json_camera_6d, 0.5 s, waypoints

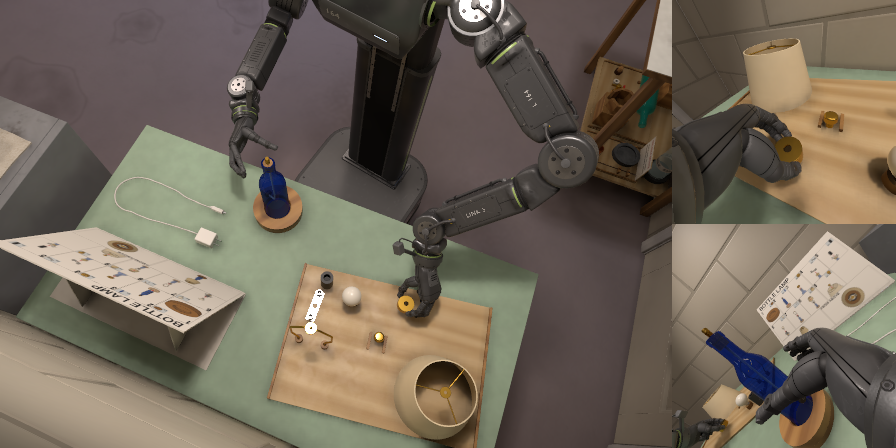R -183 -154 1128, 68 69 -24, -73 62 -28, 81, tips 13 -9 104, 18 87 105, 3 88 105, -10 88 102, -24 86 87. L 162 182 1101, -46 55 70, -49 -81 32, 33, tips 12 -16 104, 20 -61 105, 6 -62 105, -8 -34 48, -18 -34 43. Base. Camera 1126, 2 -39 -92
{"right": {"position": [-0.183, -0.154, 1.128], "rotation": [0.049, -0.368, -0.929, -0.731, 0.620, -0.284], "gripper": 0.081, "thumb": [0.013, -0.009, 0.104], "index": [0.018, 0.087, 0.105], "middle": [0.003, 0.088, 0.105], "ring": [-0.010, 0.088, 0.102], "little": [-0.024, 0.086, 0.087]}, "left": {"position": [0.162, 0.182, 1.101], "rotation": [-0.746, 0.191, -0.638, -0.486, -0.812, 0.324], "gripper": 0.033, "thumb": [0.012, -0.016, 0.104], "index": [0.020, -0.061, 0.105], "middle": [0.006, -0.062, 0.105], "ring": [-0.008, -0.034, 0.048], "little": [-0.018, -0.034, 0.043]}, "base": [0.000, 0.000, 0.000]}

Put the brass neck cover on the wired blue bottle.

{"right": {"position": [-0.184, -0.154, 1.129], "rotation": [0.049, -0.367, -0.929, -0.731, 0.620, -0.284], "gripper": 0.081, "thumb": [0.013, -0.009, 0.105], "index": [0.018, 0.087, 0.105], "middle": [0.003, 0.090, 0.105], "ring": [-0.011, 0.088, 0.102], "little": [-0.024, 0.086, 0.087]}, "left": {"position": [0.084, 0.090, 1.062], "rotation": [-0.825, 0.009, -0.565, -0.263, -0.892, 0.369], "gripper": 0.018, "thumb": [0.014, -0.032, 0.100], "index": [0.019, -0.053, 0.103], "middle": [0.005, -0.053, 0.102], "ring": [-0.008, -0.034, 0.048], "little": [-0.018, -0.035, 0.042]}, "base": [0.000, 0.000, 0.000]}
